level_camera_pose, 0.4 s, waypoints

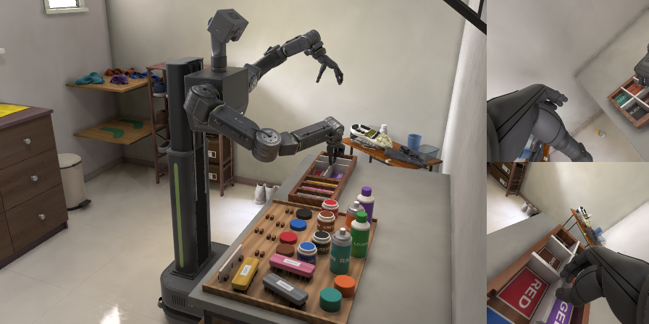R 363 667 1669, 1 100 1, 40 -1 92, 17, tips 13 25 105, 20 55 107, 6 54 106, -8 34 56, -18 33 50. L 379 389 1932, 0 100 0, -92 0 39, 81, tips 13 10 103, 18 -89 104, 3 -90 105, -11 -90 102, -24 -88 86. Base. Camera 734, 0 37 93, 100 0 0
R591667667501600501540499592017t500500500i500500500m500500500r500500500l500500500 L595597733500600500408500539081t500500500i500500500m500500500r500500500l500500500 B500500500

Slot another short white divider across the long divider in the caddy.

R590663667500600500540500592020i500499499m500506503r500500499
